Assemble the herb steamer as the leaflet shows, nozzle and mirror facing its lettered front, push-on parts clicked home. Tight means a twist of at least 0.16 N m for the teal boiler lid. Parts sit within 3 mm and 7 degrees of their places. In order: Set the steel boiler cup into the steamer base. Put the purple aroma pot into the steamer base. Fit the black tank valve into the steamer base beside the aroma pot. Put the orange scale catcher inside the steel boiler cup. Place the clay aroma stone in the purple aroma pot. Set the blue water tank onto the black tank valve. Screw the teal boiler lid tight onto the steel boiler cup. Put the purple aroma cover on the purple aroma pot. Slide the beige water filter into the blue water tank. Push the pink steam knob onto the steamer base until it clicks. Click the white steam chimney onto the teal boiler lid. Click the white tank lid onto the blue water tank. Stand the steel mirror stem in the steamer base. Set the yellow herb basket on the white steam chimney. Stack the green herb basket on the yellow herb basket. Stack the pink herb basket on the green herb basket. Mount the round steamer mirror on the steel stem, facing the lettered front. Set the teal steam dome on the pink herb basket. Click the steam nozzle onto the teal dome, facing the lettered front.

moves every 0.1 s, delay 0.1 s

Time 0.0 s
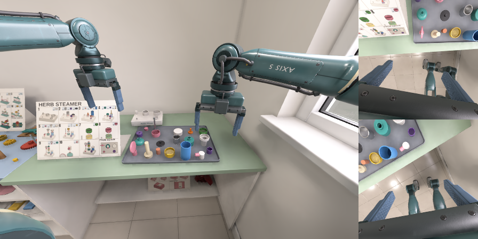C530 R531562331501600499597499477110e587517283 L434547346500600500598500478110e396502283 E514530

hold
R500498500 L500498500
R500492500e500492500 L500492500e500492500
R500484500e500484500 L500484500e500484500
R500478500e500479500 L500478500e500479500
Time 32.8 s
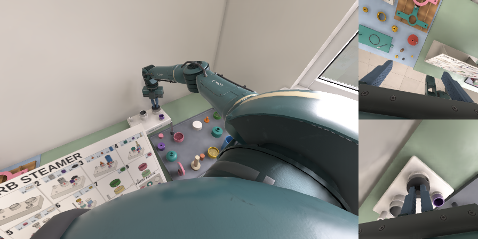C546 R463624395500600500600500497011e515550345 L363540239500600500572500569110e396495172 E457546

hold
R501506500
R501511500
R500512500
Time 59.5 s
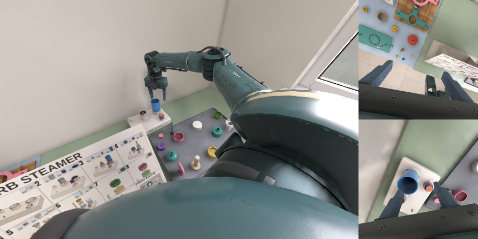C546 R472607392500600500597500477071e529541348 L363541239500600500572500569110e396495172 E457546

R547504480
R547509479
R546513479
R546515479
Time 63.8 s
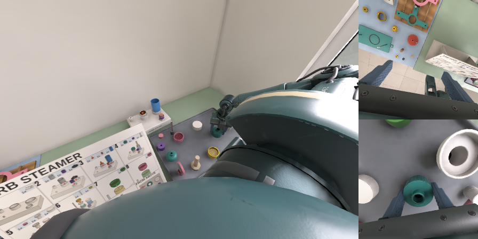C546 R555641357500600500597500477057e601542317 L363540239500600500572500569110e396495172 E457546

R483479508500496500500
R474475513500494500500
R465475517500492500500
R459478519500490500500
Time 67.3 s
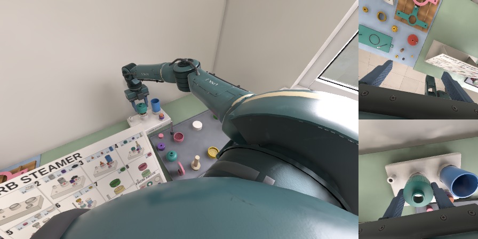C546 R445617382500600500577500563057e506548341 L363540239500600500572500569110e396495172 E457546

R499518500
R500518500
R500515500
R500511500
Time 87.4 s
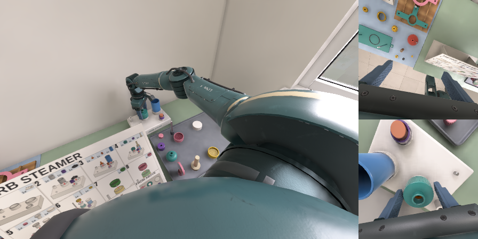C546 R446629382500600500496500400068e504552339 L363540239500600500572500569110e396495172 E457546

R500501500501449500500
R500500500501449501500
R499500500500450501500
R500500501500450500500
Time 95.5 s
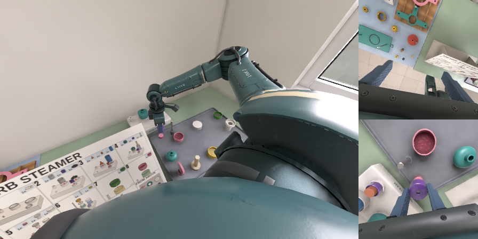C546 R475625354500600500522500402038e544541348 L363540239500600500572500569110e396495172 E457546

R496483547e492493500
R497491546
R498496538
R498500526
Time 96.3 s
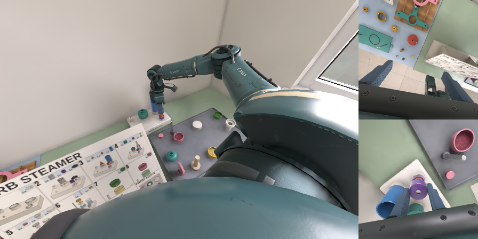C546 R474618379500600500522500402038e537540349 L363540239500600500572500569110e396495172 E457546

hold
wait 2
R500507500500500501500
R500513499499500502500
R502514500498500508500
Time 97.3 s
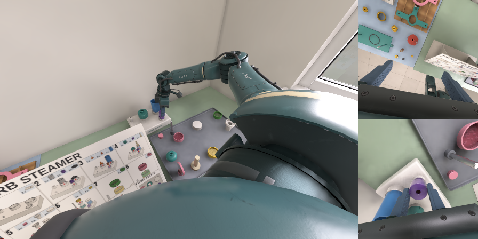C546 R475625379485599496522500402038e544544348 L363540239500600500572500569110e395495172 E457546

R496502499500500498500
R497502499502500492500
R498502499503500487500
R499502500502500490500
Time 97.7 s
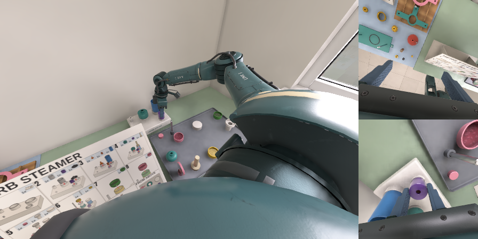C546 R473626379496600499522499402038e538544349 L363540239500600500572500569110e395495172 E457546

R500502500501500496500
R501502501
R501501500
hold
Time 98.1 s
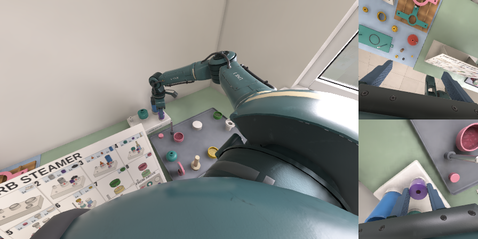C546 R474627379499600499522500402038e536544349 L363540239500600500572500569110e395495172 E457546

hold
hold
R500504500
R500508500
R500507500
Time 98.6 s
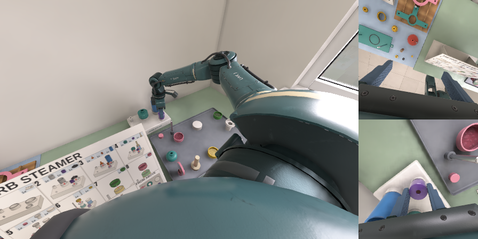C546 R474627379499600499522500402038e536544349 L363540239500600500572500569110e395495172 E457546

hold
hold
hold
R500501500500500500510
R500499500500500500509
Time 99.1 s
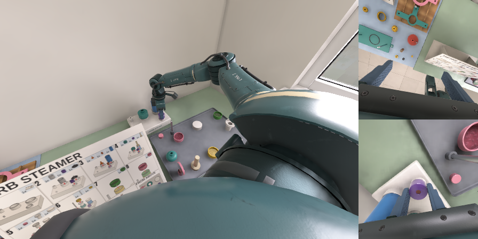C546 R474629379499600500522500402038e536545349 L363540239500600500572500569110e395495172 E457546

R500493500
R501486499500500499500
R502482494
R503480488
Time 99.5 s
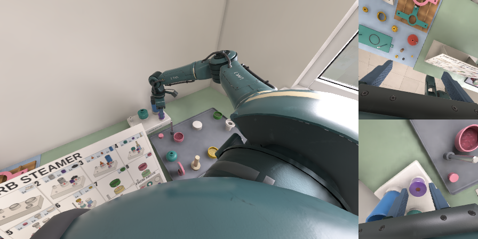C546 R474625379500600500522500402047e537543349 L363540239500600500572500569110e396495172 E457546

R506480478
R508480470e519485499
R510484466e520486498
R510488467500500500500
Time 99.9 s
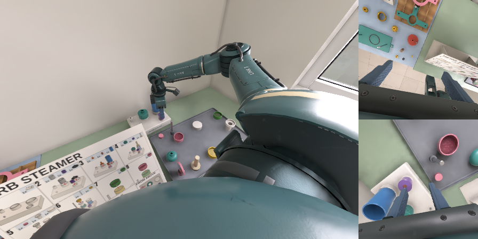C546 R477616368500600500522500402047e544538348 L363541239500600500572500569110e395496172 E457546

R509493474
R506495482
R503497490
R501499497
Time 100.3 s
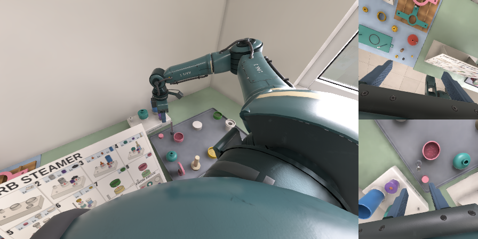C546 R480613358500600500522500402047e550535348 L363541239500600500572500569110e395495172 E457546

hold
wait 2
B500500499
B498500490
B496500474
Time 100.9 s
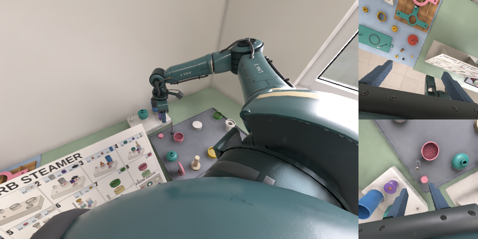C546 R480613358500600500522500402047e551535348 L363541239500600500572500569110e395495172 E457546

B493501456
B491501444
B491501439
B491502440
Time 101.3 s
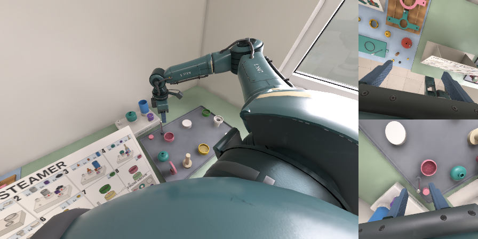C546 R480613358500600500522500402047e554535346 L363541239500600500572500569110e395495174 E457546

B492502448
B494501461
B497500479
hold
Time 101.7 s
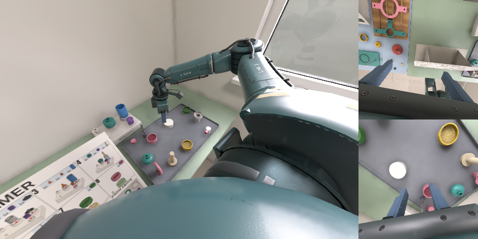C546 R480613358500600500522500402047e551535348 L363541239500600500572500569110e395495172 E457546

hold
hold
hold
hold
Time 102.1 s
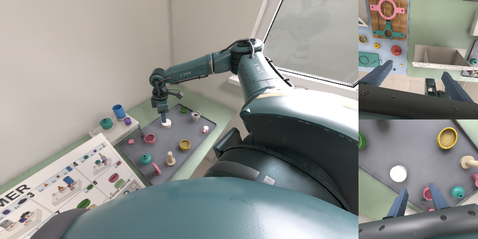C546 R480613358500600500522500402047e551535348 L363541239500600500572500569110e396495172 E457546

hold
hold
R503500490500499500485
R506501478500497500500
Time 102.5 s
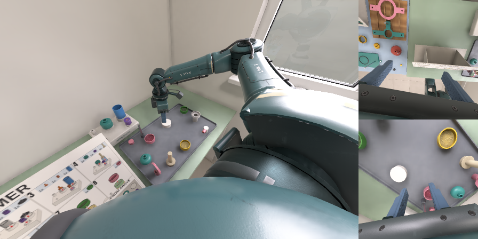C546 R480613357500600500522500402047e551535347 L363541239500600500572500569110e396495172 E457546

R508504465500494500500
R510507455500492500500
R512508450500491500500
R513509447500490500500
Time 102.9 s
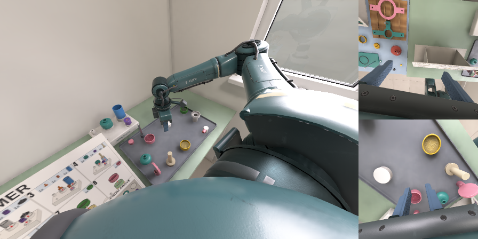C546 R484615340500600500532500405032e554536347 L363541239500600500572500569110e395495172 E457546

R512509448500490500500e499500501
R510508452499492500500
R508506462499494500500
R506505473500496499500
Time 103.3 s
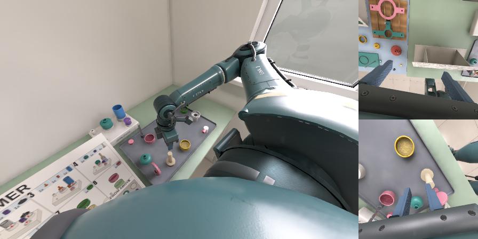C546 R490619317500600500545500411032e553538347 L363541239500600500572500569110e396495172 E457546

R503503486
hold
R500501500499500500500
hold
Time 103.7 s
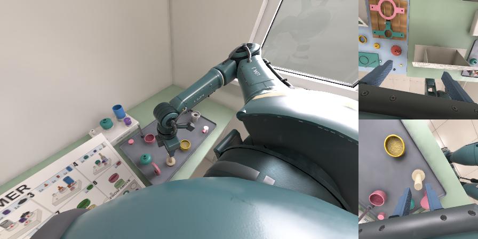C546 R490620314500600500546500411032e551538348 L363541239500600500572500569110e395495172 E457546

hold
R500506500
R499512500500500501500
R499513500
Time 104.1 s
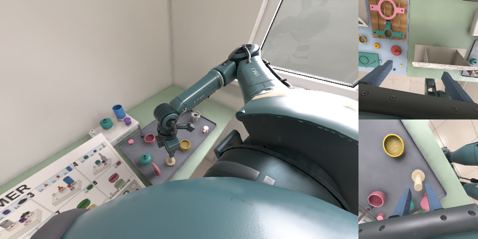C546 R490622314500600500546500411032e551540348 L363541239500600500572500569110e395495172 E457546

R500510500
R500506499
hold
hold
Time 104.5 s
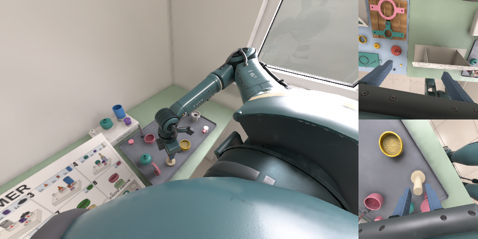C546 R490625313500600500546500411032e550541348 L363541239500600500572500569110e395495172 E457546

R500499501500500500483
hold
R500500500
hold
hold
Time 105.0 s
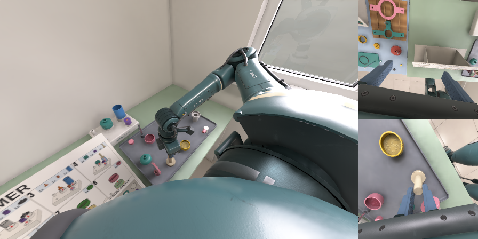C546 R490625313500600500546500411019e551541348 L363541239500600500572500569110e395495172 E457546

hold
hold
hold
R499501500
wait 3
R501494503
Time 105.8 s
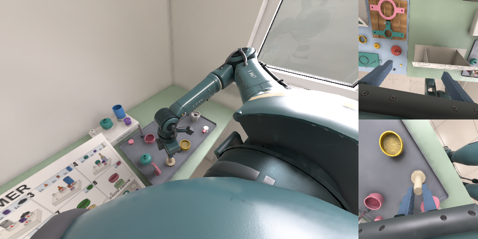C546 R490625313500600500546500411019e550541348 L363541239500600500572500569110e395496172 E457546

R502485508
R503475515
R505469520
R507464526500500499500e524485492
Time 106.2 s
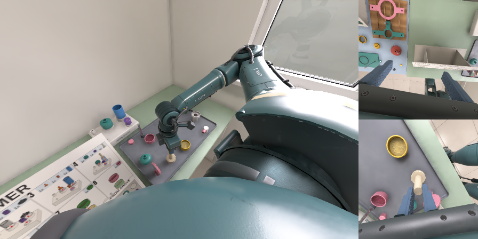C546 R491617318499600500546500411019e558537346 L363541239500600500572500569110e395495172 E457546

R508461530e524485491
R508461531e524490491
R506465528e518493493
R504473522e510494495
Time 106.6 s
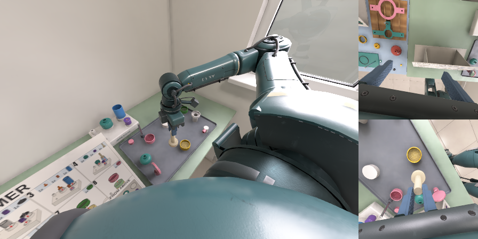C546 R494601331500600499546499411019e568532342 L363541239500600500572500569110e395495172 E457546

R502481516
R501490508
R500497503
hold
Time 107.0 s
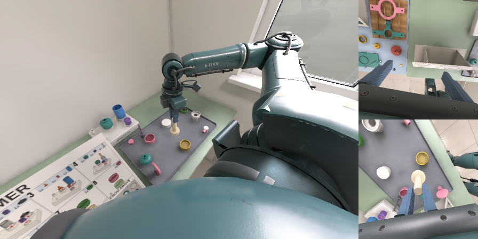C546 R495593336500600499547499412019e569531342 L363541239500600500572500569110e395495172 E457546

hold
B500500501
B501502509
B502504524
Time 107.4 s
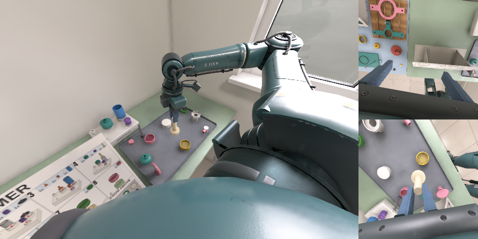C546 R495593337500600499546499411019e569531341 L363541239500600500572500569110e395495172 E457546

B503507540
B504510554
B505512562
B506512567
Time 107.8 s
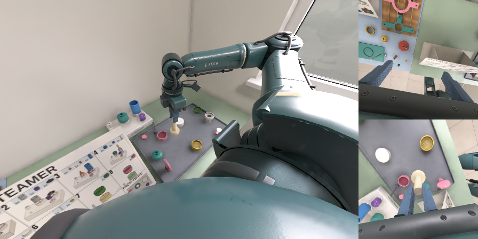C546 R495593336500600499547499411019e573531340 L363541239500600500572500569110e395495175 E457546

B505512566
B504511560
B504509550
B503506536
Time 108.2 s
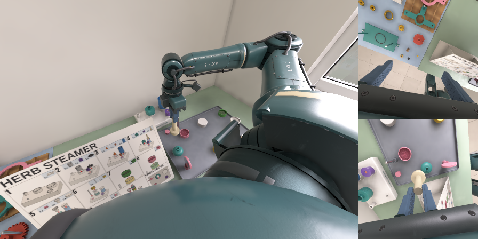C546 R495593337500600500546499411019e569531342 L363541239500600500572500569110e396496172 E457546

B502503521
hold
hold
hold
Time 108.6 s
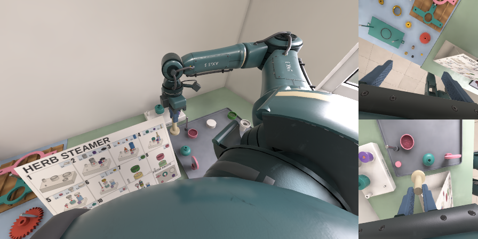C546 R495593337500600500546499411019e569531342 L363541239500600500572500569110e396496172 E457546

hold
hold
R499498510
R498496522
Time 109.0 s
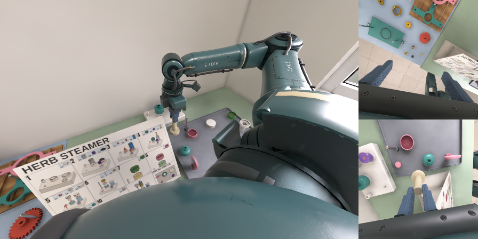C546 R495593338500600500546500411019e569531342 L363541239500600500572500569110e395495172 E457546

R496494535501500500500
R494493545
R493493551
R493494553
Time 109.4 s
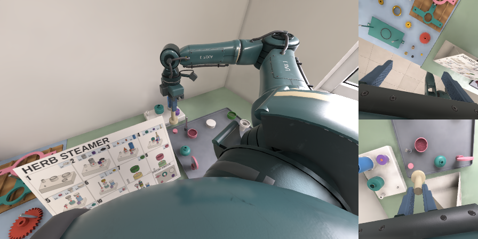C546 R493591354500600500546500411019e567531342 L363541239500600500572500569110e395495172 E457546

R493495554e480494506
R493495555
R493494555
R494495554
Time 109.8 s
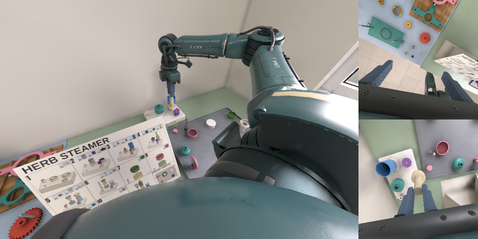C546 R490589378500600500546499411019e559529345 L363541239500600500572500569110e395495172 E457546

R495497553
R496499549
R497501539
R497502528
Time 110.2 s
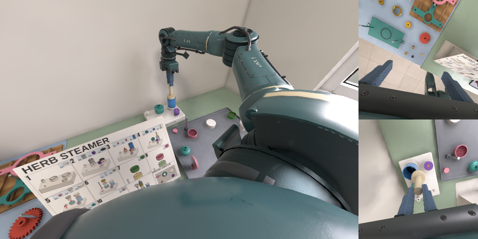C546 R488587399500600499546499411019e544529348 L363541239500600500572500569110e396495172 E457546

R498501514
R499500504
R500500501
hold
hold
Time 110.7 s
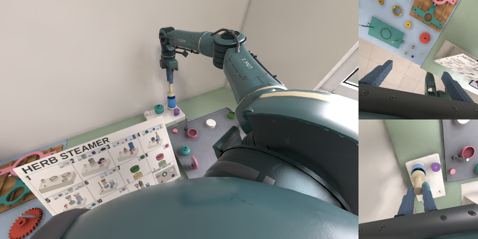C546 R487588405500600500546500411019e536531348 L363541239500600500572500569110e395495172 E457546

R500506499499500500500
R501512499499500501500
R501513500
R501511500
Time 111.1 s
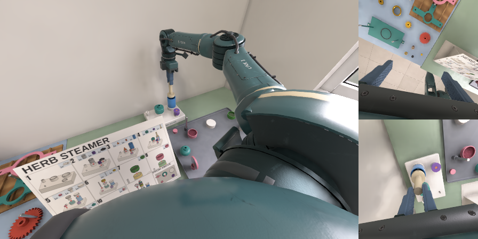C546 R487590405500600500546500411019e536532348 L363541239500600500572500569110e396495172 E457546

R500513500
R500517500
R500522500
R500525500
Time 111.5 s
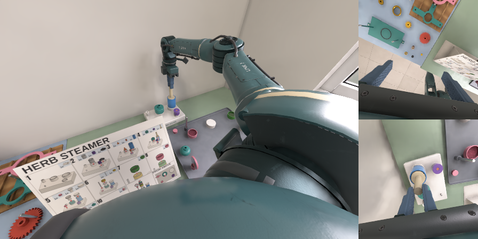C546 R488597405499600499546500411019e537535348 L363541239500600500572500569110e395495172 E457546

R500526500
R499525500
R499523500
R500519500
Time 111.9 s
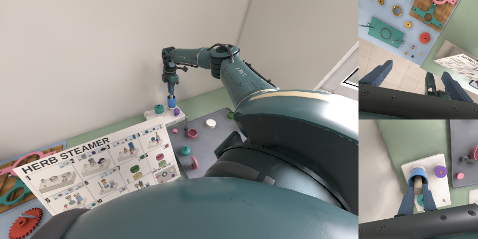C546 R488608405499600499546500411019e536540349 L363541239500600500572500569110e395495172 E457546

R500511500
hold
hold
hold
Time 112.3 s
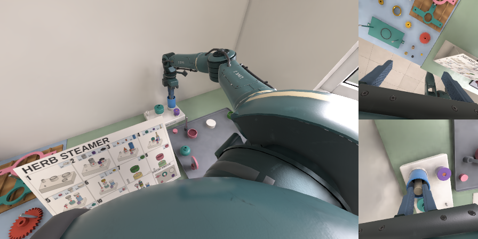C546 R487613405499600500546500411019e535542349 L363541239500600500572500569110e395495172 E457546

R500501500500500500510
R500499499500500500507
R500491499500499500500
R501482499500497499500
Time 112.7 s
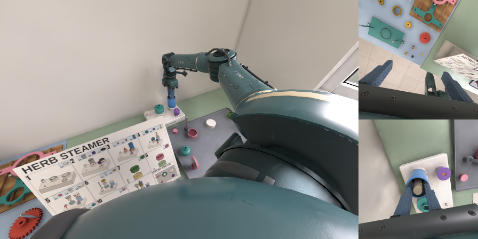C546 R487611405499600500547500412026e535541349 L363541239500600500572500569110e396495172 E457546

R502481492501492499500e511484500
R502486484501485500514e520486500
R504495476500478500500e525492499
R504504471500472500500
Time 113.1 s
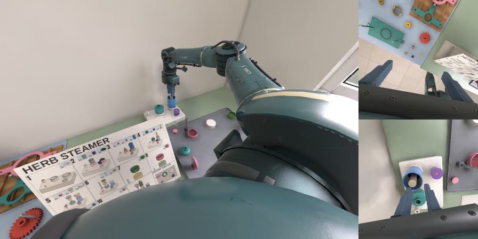C546 R489606398500600500565500424036e543537348 L363541239500600500572500569110e395496172 E457546

R504511471500469500500
R504516472500468500500
R503518475500468500500
R503519477500467499500
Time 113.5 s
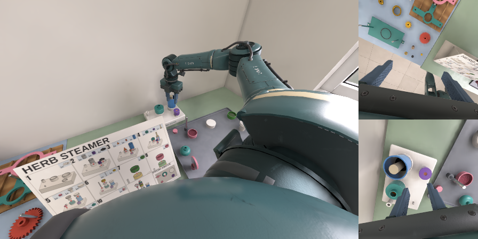C546 R490612386500600501593501463040e552538347 L363541239500600500572500569110e395495172 E457546

R503520479500467499500
R503521480499467500500
R503521481500468500500
R504522480500468500500e505503500
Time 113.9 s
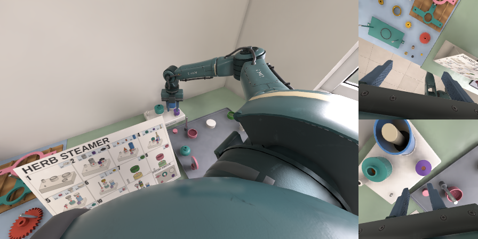C546 R491620378500600500600500507040e555540347 L363541239500600500572500569110e395495172 E457546

R504523479500467500500
R503523479500468500500
R504525478500469500500
R504524478500472500500
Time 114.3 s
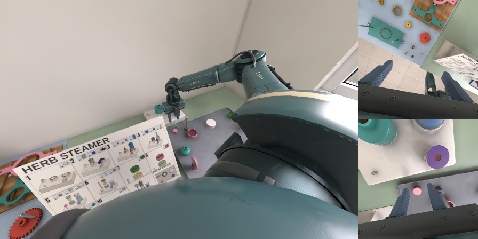C546 R493632367500600500581500558040e557543346 L363541239500600500572500569110e395495172 E457546

R503520481500478500500
R502515485500484500500
R501508491500492500500
hold
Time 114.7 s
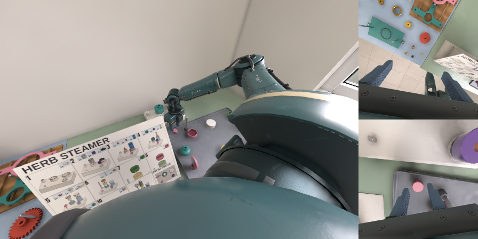C546 R494638361500600500564500577040e558546346 L363541239500600500572500569110e396495172 E457546

R499500500500500500500
hold
R500501500
R501508501
R501515501
